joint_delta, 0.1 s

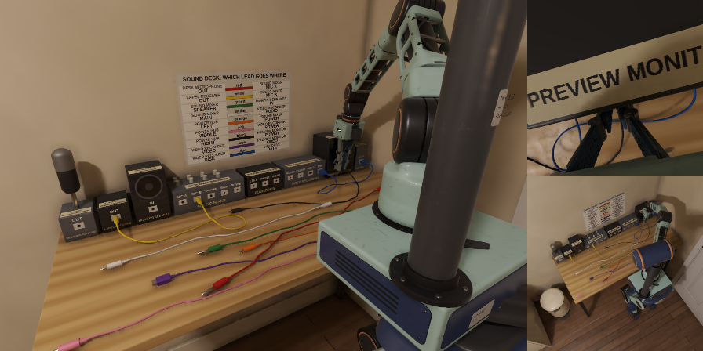R joints 46 52 20 80 -15 43 -24, 563 -325 58, 16 1 -99, -1 -100 -1, 12. Torso joints 315. Base. Camera -237 444 437, 82 -43 -36, -47 -88 -2

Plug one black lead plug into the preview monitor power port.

R492509502482501500502488 B500500500
